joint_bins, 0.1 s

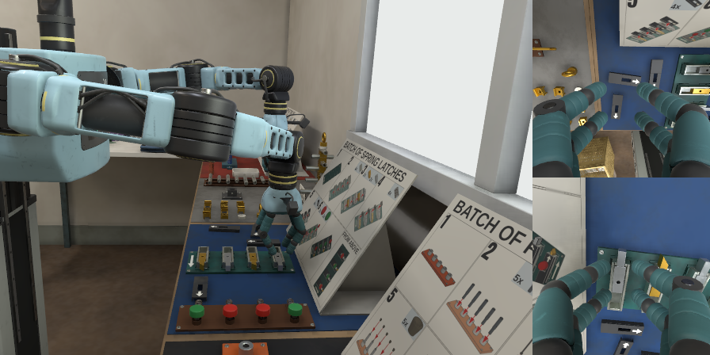R joints 85 17 -100 80 -92 77 55, 501 -33 59, 0 2 -100, -99 -14 -1, 21, tips 19 -19 131, 19 19 132, -19 19 132, -19 -19 132. L joints 98 45 -93 94 -84 91 -41, 507 197 190, 0 -1 -100, 0 -100 1, 30, tips 18 23 131, 19 -23 131, -19 -23 131, -19 23 131. Torso joints 665. Base. Camera 371 -888 419, 11 97 -24, 99 -10 4

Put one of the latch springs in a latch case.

129 141 130 135 132 129 93 47 128 128 128 128 128 128 128 128 128 128 128 128 128 128 128 128 128 128 128 69 128 128 128 128 128 128 128 128 128 128 128 128 128 128 128 128
